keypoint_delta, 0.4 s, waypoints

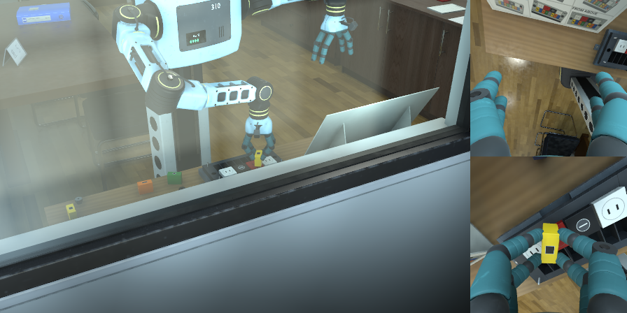R 51 875 1504, 0 100 -1, -99 0 10, 14, tips 19 -12 130, 19 18 131, -19 15 131, -19 -15 130. L 304 628 1722, 0 100 0, -81 0 -59, 112, tips 19 66 131, 19 -66 131, -19 -66 131, -19 66 131. Base. Camera 966, -1 51 86, 100 3 0

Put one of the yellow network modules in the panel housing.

R519502577486500515516500491t500531480i500454465m500455464r500542466 L500500500500500500500500500 B500500500
